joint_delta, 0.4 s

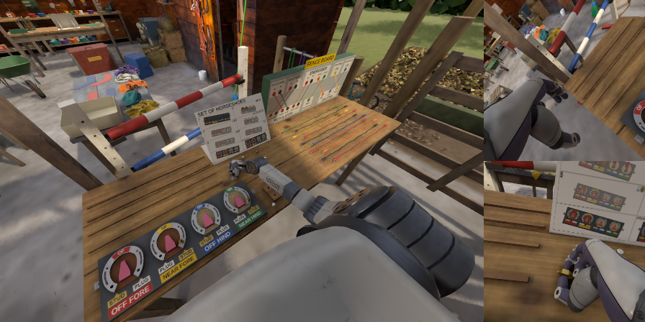R joints 11 28 -13 77 44 -39 21, 594 -286 856, 13 45 -88, 97 -24 2, 4, tips 18 33 106, 19 60 108, 6 44 66, -10 41 59, -21 40 53. L joints 71 81 -64 106 87 -60 4, 529 400 1196, 0 0 -100, -94 34 0, 67, tips 15 -6 124, 24 -87 126, 6 -88 125, -10 -41 66, -22 -39 60. Torso joints 863. Base. Camera 114 -43 1573, 55 -37 -75, -55 -83 0

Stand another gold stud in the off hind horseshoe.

R499508502529484473517497t499502499i501496499m500500499r500501499l500500500 L500501500501500500500500t500500500m500500500r500500500l501500499
